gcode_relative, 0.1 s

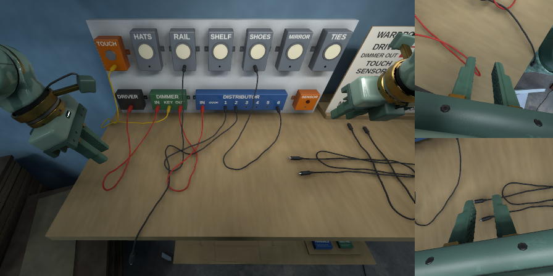R 502 -313 204, 52 1 -85, 0 -100 -1, 24. L 426 236 155, 10 -32 -94, -96 -27 -1, 24. Base. Head 0 45. Camera 158 0 469, 71 0 -71, 0 -100 0

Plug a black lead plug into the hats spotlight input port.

T2 G91 G1 X-8.1 Y-6.8 Z-5.0 A2.5 B0.1 C-7.2 S24.1
